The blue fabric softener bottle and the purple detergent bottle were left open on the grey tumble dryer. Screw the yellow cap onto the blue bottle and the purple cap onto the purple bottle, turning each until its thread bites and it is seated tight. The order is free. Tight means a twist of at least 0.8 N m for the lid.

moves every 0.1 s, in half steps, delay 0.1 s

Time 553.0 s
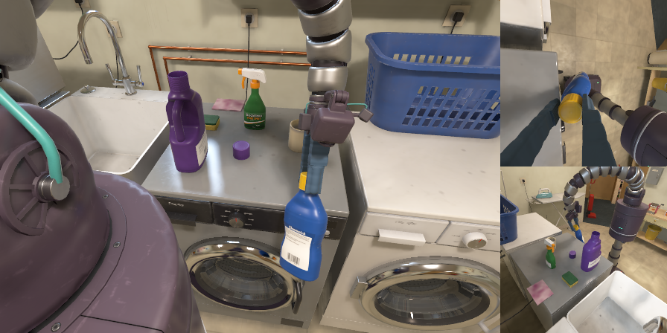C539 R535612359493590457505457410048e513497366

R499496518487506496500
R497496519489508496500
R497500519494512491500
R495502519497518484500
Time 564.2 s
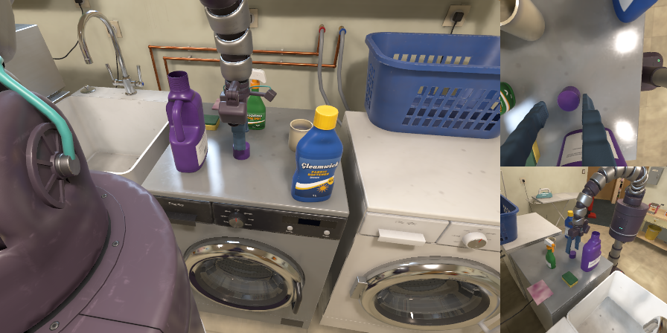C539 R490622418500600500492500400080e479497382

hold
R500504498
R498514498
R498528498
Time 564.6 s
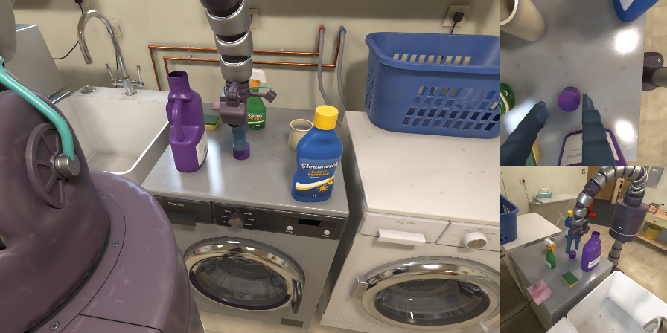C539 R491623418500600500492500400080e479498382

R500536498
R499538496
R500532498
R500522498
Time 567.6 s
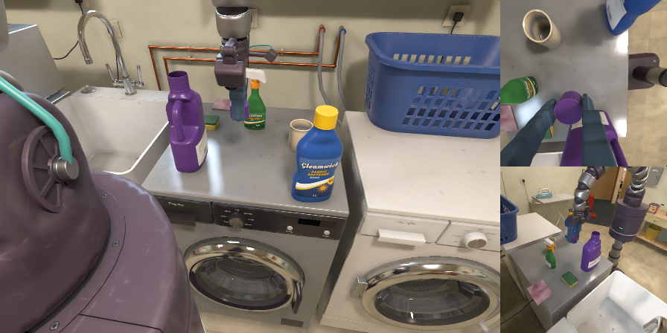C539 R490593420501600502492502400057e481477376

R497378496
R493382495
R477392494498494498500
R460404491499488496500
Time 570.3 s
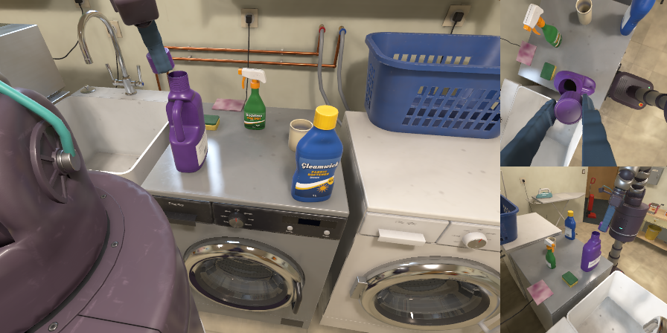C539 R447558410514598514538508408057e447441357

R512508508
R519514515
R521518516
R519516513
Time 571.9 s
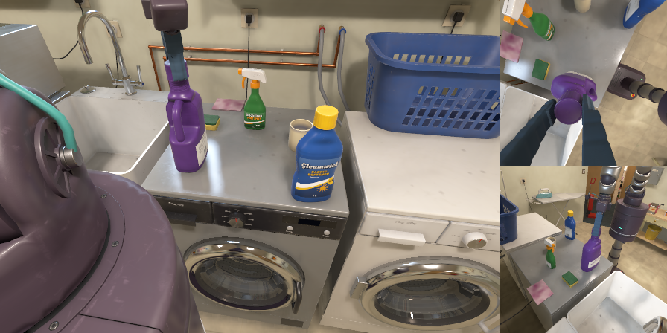C539 R453565416501600501538501408057e459452368

hold
hold
hold
R501504496
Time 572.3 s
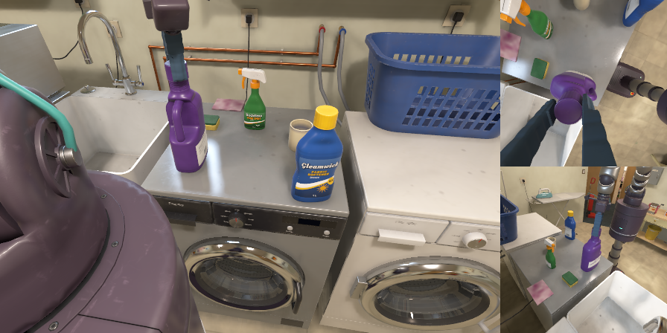C539 R453566416500600500538500407057e460453368

R501512496
R501520496
R499526496
R499526496500504500500
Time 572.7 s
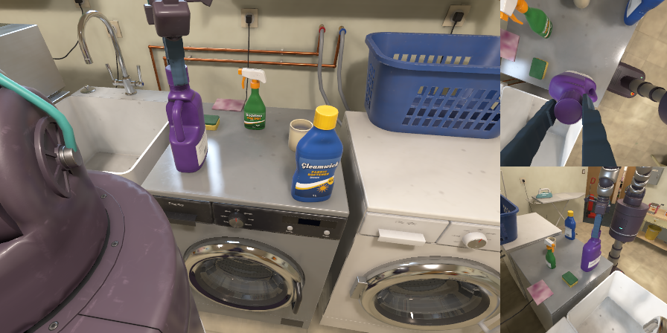C539 R453569416500600500538500407057e460454369

R497520494500512500500
R493510495500532500500
R489510494500554498500
R483512495500568498500
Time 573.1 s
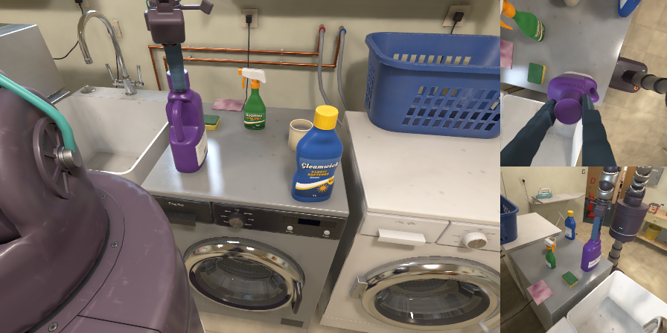C539 R452572415500600500522500402057e459456371

R481512497500576500500
R482510499500578500500
R482510503500580500500
R483510505500580500500
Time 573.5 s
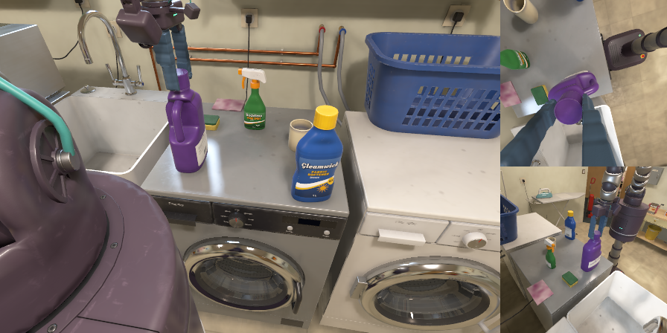C539 R448572416500600500466500406056e455455371

R485510509500578500500
R488510510500578500500
R488510512500580500500
R493512516500580500500
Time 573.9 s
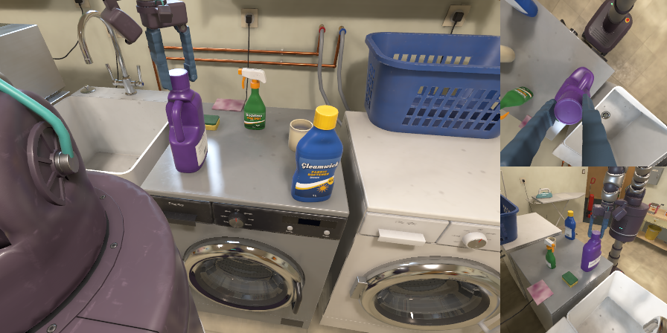C539 R445572418500600500419500441056e451456374

R495512515502578500500
R497512517502580500500
R501512518500580500500
R503512518502578498500
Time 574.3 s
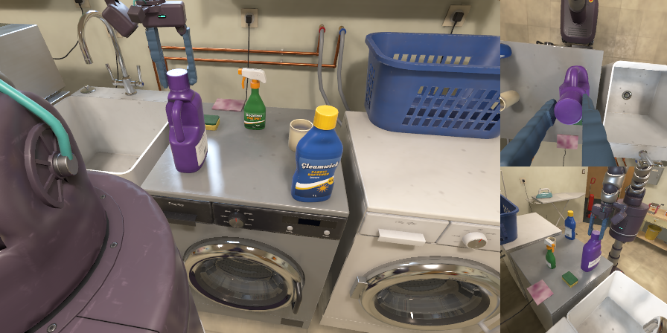C539 R443572422500600500400500497056e449457376

R507512517502580498500
R511510516502580500500
R513510514502578498500
R514512512502578498500
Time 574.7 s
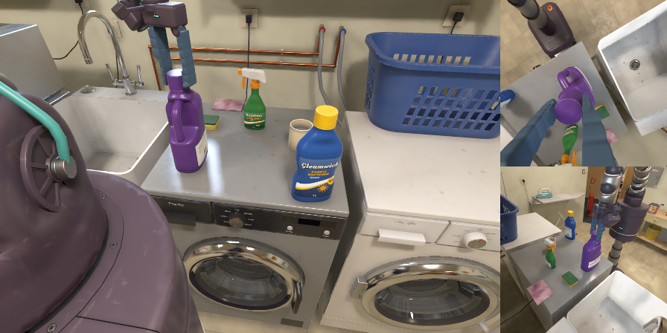C539 R444572426500600499416500554056e448459379

R518510511502578498500
R520512509502580498500
R521512506502580498500
R523512502500580498500
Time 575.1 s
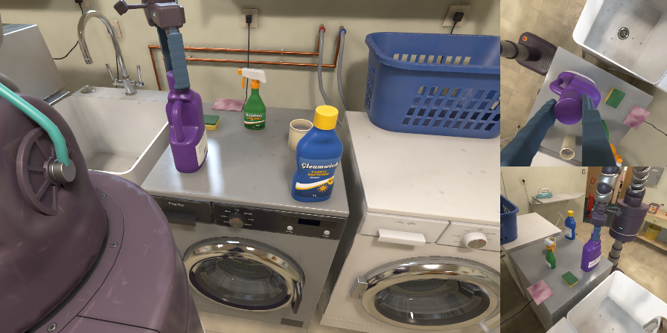C539 R447572429499600500460500591056e450460381

R524512500499580496500
R524510496499578496500
R523510494499578496500
R523510490499578496500
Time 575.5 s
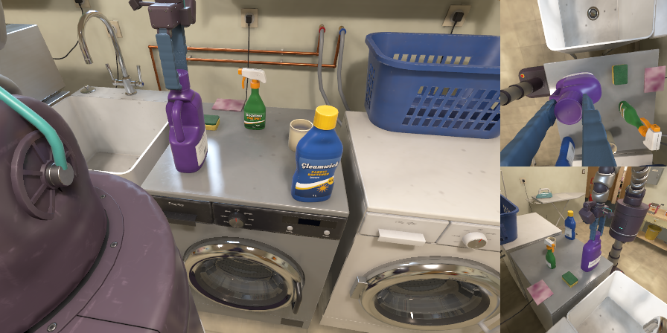C539 R452572429499600500518500598056e452461381

R520510486499578496500
R518510487500570498500
R514508485500556498500
R510504488499534496500
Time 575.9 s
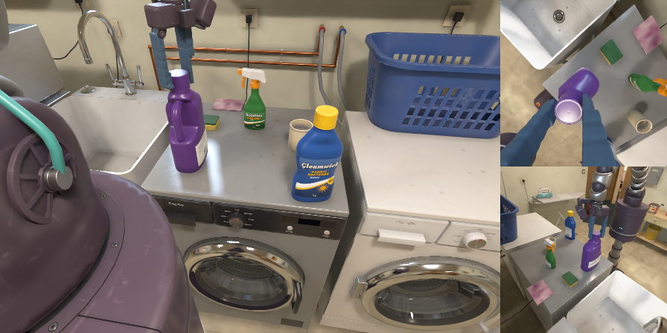C539 R455572428499600501566500575056e455460380

R506502491498516498500
R503500495
R501500496
hold
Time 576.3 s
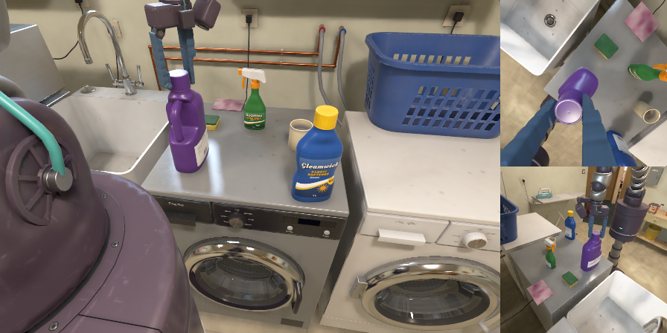C539 R456572427499600501574500567056e456459380

hold
R501500496500500498516
hold
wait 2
R499500496498504500497
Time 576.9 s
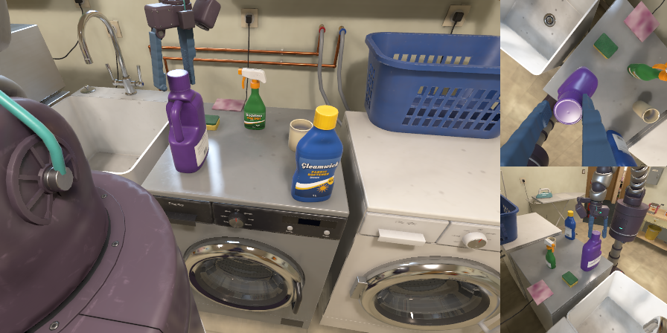C539 R456573427500600501574500568073e455459379

R504502497498510500500
R503504495500512500494
R501504496502512500500
R499502494500508500500
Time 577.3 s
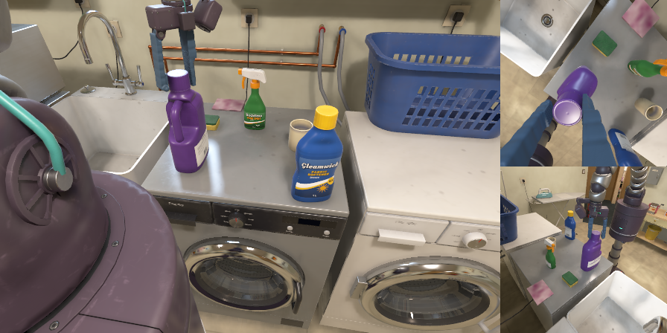C539 R457574427500600500578500563064e456460380

R499502496500504500500
hold
hold
R499498496500500500460
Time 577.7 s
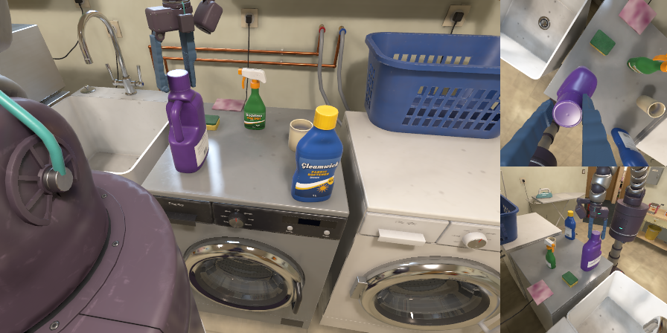C539 R457574427500600500580500560064e456460380

R499498496500500500460
R499498496500500500460
R499498496500500500460
R499498496500500500490
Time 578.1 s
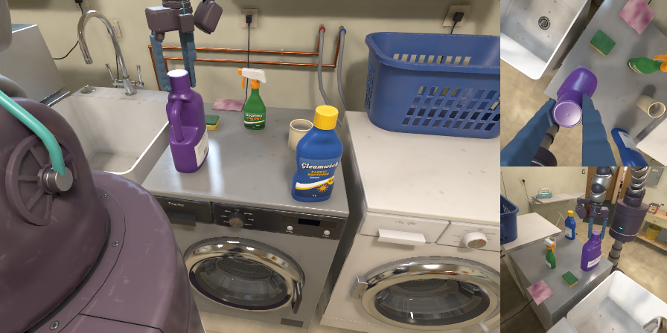C539 R456574427500600500580500560057e455460380

R500498498500500500490
R502498498500500500490
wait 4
R500492498
R499484496500498500500
R501474494500490500500
R502464491498478500500
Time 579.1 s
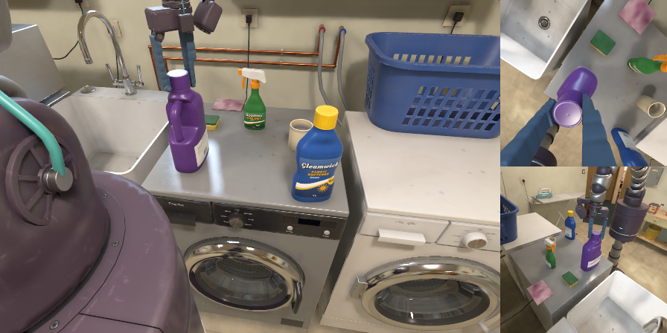C539 R456574426500600500580500560057e455460379

R501460486496458503500
R498454480494440503500
R498464470494422503500
R497474462494412503500
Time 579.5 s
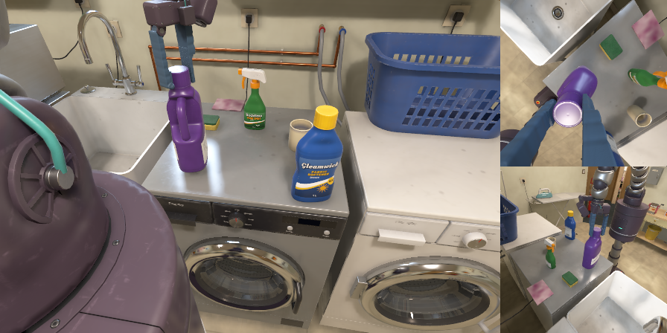C539 R457569423501600500558499582057e455455376

R498486456493408505500
R497486452491408504500
R496480448491408504500
R496482444491408504500
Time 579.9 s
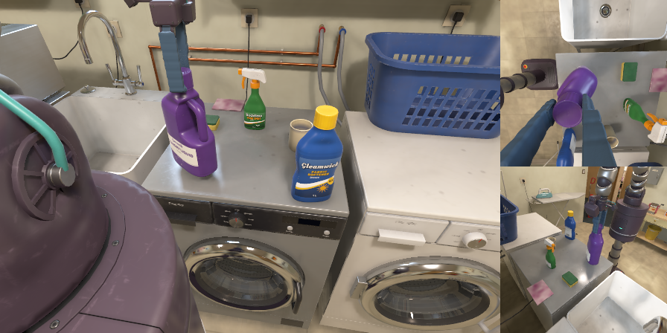C539 R456568415500600500492500600057e457451370

R499484437491408504500
R502480436489410504500
R506482436489410504500e527496481
R508482435491408504500e534498477
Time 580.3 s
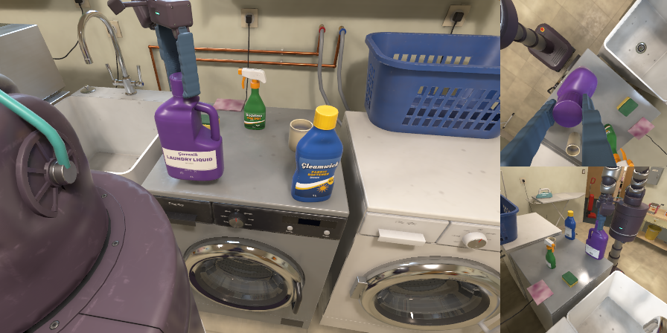C539 R455567402499600498429501570057e461447362

R514482430492408503500e533494471
R519482427492408503500e531492470
R525482426491410504500
R527480426491412504500
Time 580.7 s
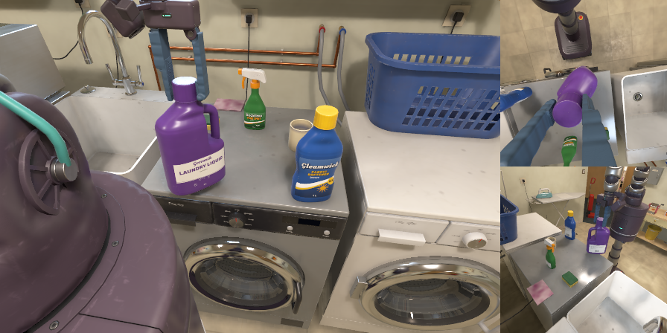C539 R457566388498600496400498506057e470445352

R532482429493410505500
R534484431493410505500
R539482436493410505500
R541484435495410505500
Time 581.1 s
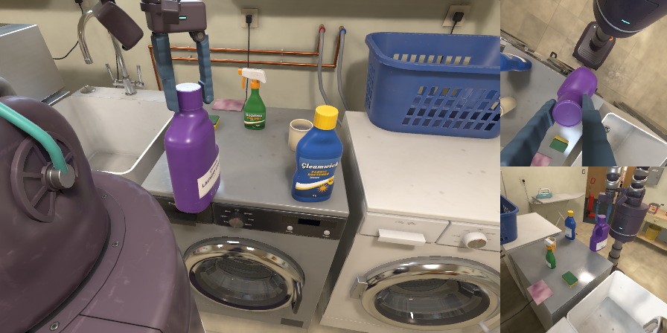C539 R462565372497600492420493440057e482445341

R541488437495414507500
R541492448493420507500
R534512463491436506500
R526532475491454504500
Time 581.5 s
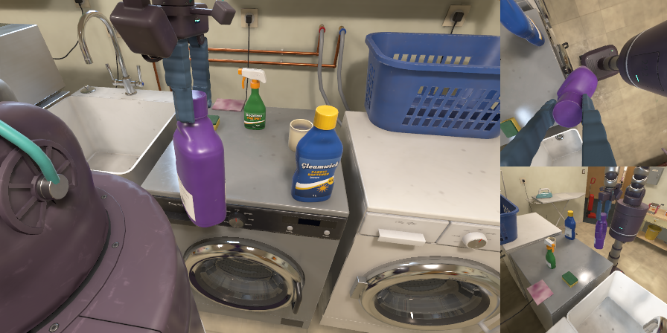C539 R470565360497599489477488403057e493449330

R516554489489474504500
R510566498486490503500
R503574506486498501500
R501572508490500500500
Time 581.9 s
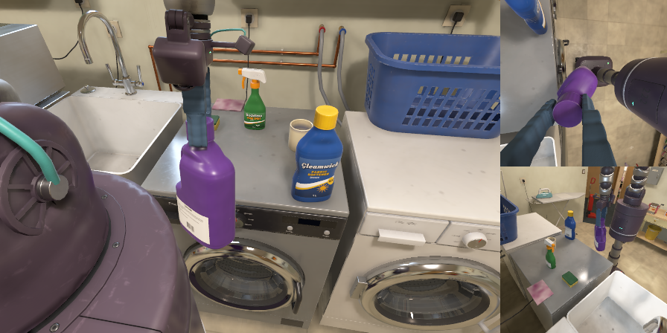C539 R474579357496597478500478402057e497461338

R501568506492500499500
R503562506492500499500
R503558508492500499500
R501556508492500499500e472550556
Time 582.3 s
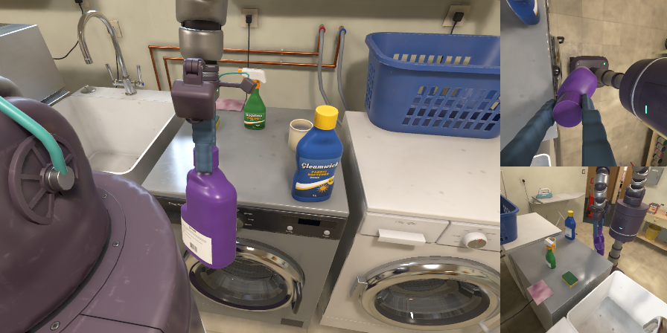C539 R474597359495595470501470405057e495475352

R503546506492502499500e475546549
R503536504494500499500e475532543
R502520500496500499500e480516534
R502508500e486516525
